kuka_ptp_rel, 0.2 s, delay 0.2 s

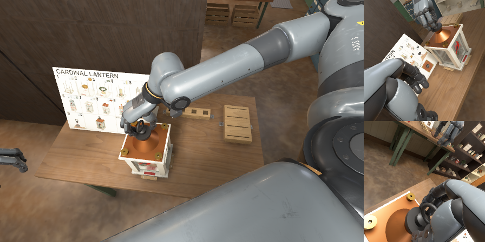R joints 77 69 -89 136 77 -36 4, 412 -17 1126, 0 -1 -100, 15 99 -1, 40, tips 17 18 123, 26 75 125, 6 75 125, -13 40 66. L joints 94 124 -122 120 -47 46 104, 385 329 1167, -1 1 -100, -50 87 1, 45, tips 17 -16 123, 26 -77 125, 6 -77 125, -13 -40 66. Torso joints 852. Base. Head -23 57. Camera 114 -27 1593, 50 -21 -84, -39 -92 0

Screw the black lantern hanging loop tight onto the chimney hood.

R: PTP_REL {A1 -0.99, A2 -6.83, A3 4.80, A4 -8.95, A5 12.39, A6 -13.58, A7 -23.75}
L: PTP_REL {A1 -0.27, A2 -0.12, A3 -0.04, A4 -0.23, A5 0.38, A6 -0.10, A7 -0.51}
